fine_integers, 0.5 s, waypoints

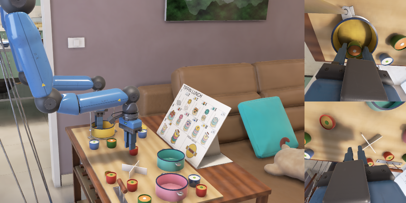R 478 -221 907, 0 0 -100, 32 -95 0, 18. L 441 137 866, 0 -1 -100, -11 -99 1, 51. Base. Camera 3 -1484 1539, 39 87 -31, 91 -40 3
47754,-22133,90663,-30972,-5130,5,1801,44085,13673,86573,31320,-1664,31,5074,0,0,0

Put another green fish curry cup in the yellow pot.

47754,-22112,90668,-30972,-5130,3,1801,44151,13135,93128,31366,-1532,70,5074,14,-3,0
